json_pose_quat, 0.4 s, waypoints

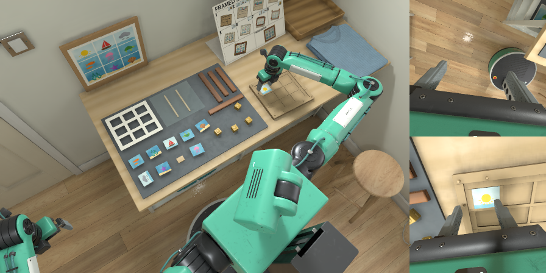R 452 -536 56, 1 3 -100, -17 -98 -3, 60. L 423 521 267, 0 0 -100, 0 -100 0, 110. Base. Camera 75 247 1188, 29 -30 -91, -67 -74 3
{"right": {"position": [0.452, -0.536, 0.056], "rotation": [0.015, -0.996, 0.086, -0.004], "gripper": 0.060}, "left": {"position": [0.423, 0.521, 0.267], "rotation": [0.000, 1.000, 0.000, -0.001], "gripper": 0.110}, "base": [0.000, 0.000, 0.000]}

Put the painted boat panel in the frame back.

{"right": {"position": [0.477, -0.374, 0.070], "rotation": [0.011, -0.990, -0.143, -0.002]}, "left": {"position": [0.423, 0.522, 0.267]}}
